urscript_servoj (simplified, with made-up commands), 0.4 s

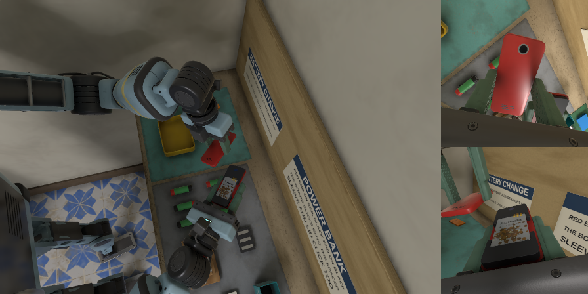R joints 18 9 -23 103 56 -21 114, 521 -34 168, 77 64 0, 59 -71 37, 46. L joints 58 10 -35 92 41 -104 78, 527 72 183, 21 -26 -94, 53 -78 33, 46. Torso joints 502. Base. Camera 382 -185 797, 22 37 -90, 92 -39 7
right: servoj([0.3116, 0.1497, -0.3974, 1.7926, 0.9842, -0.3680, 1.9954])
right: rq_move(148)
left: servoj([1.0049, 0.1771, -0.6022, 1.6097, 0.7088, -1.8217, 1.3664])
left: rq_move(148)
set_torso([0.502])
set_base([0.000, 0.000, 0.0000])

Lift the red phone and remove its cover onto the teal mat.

right: servoj([0.3115, 0.1503, -0.3974, 1.7931, 0.9854, -0.3675, 1.9952])
right: rq_move(170)
left: servoj([1.1103, 0.1781, -0.7626, 1.2144, 0.7580, -1.7088, 0.8241])
left: rq_move(170)
set_base([0.000, 0.000, -0.0001])
